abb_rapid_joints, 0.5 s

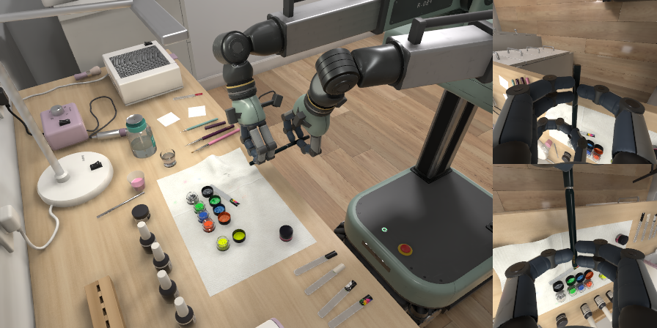R joints 1 90 221 24 -91 -91, 692 -86 63, 0 41 -91, 0 91 41, 3, tips 0 -11 130, 12 9 130, -12 9 131. L joints -17 91 142 23 -84 -73, 590 -92 68, 0 -41 -91, -2 91 -41, 3, tips 0 12 130, 12 -8 131, -12 -8 132. Torso joints 535. Camera 969 418 602, -31 -65 -69, -88 48 -6
T_ROB_R: MoveAbsJ [1.4,90.2,221.4,24.0,-90.7,-91.1], vmax, fine, tool0;
T_ROB_R: g_MoveTo 2.8;
T_ROB_R: Set_thumb [0.0,-11.1,129.8];
T_ROB_R: Set_index [11.5,8.8,130.4];
T_ROB_R: Set_middle [-11.5,8.9,130.9];
T_ROB_L: MoveAbsJ [-16.7,90.8,142.3,23.1,-83.7,-73.3], vmax, fine, tool0;
T_ROB_L: g_MoveTo 2.7;
T_ROB_L: Set_thumb [0.0,11.6,130.5];
T_ROB_L: Set_index [11.5,-8.3,131.3];
T_ROB_L: Set_middle [-11.5,-8.2,131.9];
Set_torso [534.6];

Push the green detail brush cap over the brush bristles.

T_ROB_R: MoveAbsJ [1.3,90.2,222.7,24.0,-90.6,-91.0], vmax, fine, tool0;
T_ROB_R: g_MoveTo 15.5;
T_ROB_R: Set_thumb [0.0,-17.3,129.9];
T_ROB_R: Set_index [11.5,14.9,130.7];
T_ROB_R: Set_middle [-11.5,15.2,131.0];
T_ROB_L: MoveAbsJ [-16.7,90.8,143.3,23.1,-83.7,-73.4], vmax, fine, tool0;
T_ROB_L: g_MoveTo 0.0;
T_ROB_L: Set_thumb [0.0,-4.0,118.8];
T_ROB_L: Set_index [11.5,5.6,122.1];
T_ROB_L: Set_middle [-11.5,4.6,124.3];
